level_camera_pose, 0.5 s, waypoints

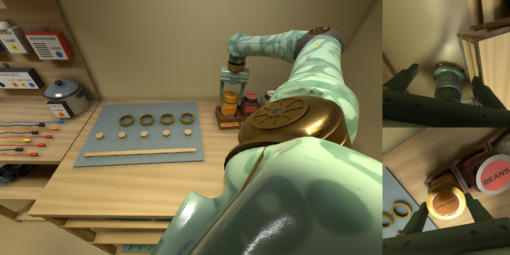R 180 432 648, 1 100 -1, 97 -1 -24, 73. L -527 395 58, 3 100 -2, 51 0 86, 110. Base. Head -59 45. Camera 581, 0 70 71, 100 0 0
R545608412501600499597499476073 L368599264503600498551500586110 B500500500 E500500

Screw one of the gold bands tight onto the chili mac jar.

R546608412501600499558498419067
